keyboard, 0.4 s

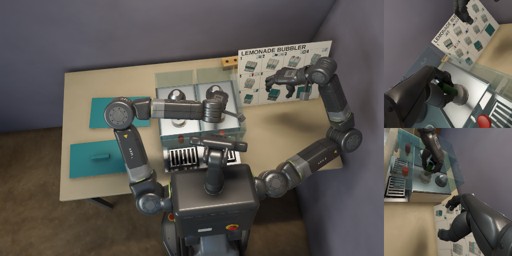R 349 1040 561, 6 100 -3, -88 7 48, 62, tips 15 8 125, 24 85 126, 7 85 125, -10 40 66, -22 39 59. L 122 1106 514, 2 100 0, -31 1 -95, 12, tips 13 -32 124, 24 -58 125, 6 -61 124, -10 -43 56, -22 -42 51. Base. Camera 1343, 1 93 36, 100 -1 0

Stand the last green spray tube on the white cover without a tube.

L> a1 r4 x12 thumb -2 11 5 index 2 -7 3 middle 0 -7 3
